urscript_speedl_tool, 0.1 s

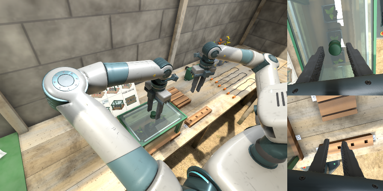R 363 553 697, 0 100 0, 96 0 26, 28. L 92 554 491, 0 100 0, 60 -1 -80, 52. Base. Camera 1612, 5 67 74, 100 -7 0

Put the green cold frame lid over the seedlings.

speedl(in_tool([0.000, 0.000, 0.000, 0.00, 0.00, 0.00]), a=5) # right
rq_move(198) # right
speedl(in_tool([-0.137, 0.013, -0.152, 0.00, 0.00, 0.00]), a=5) # left
rq_move(151) # left
set_base([0.000, 0.000, 0.00])
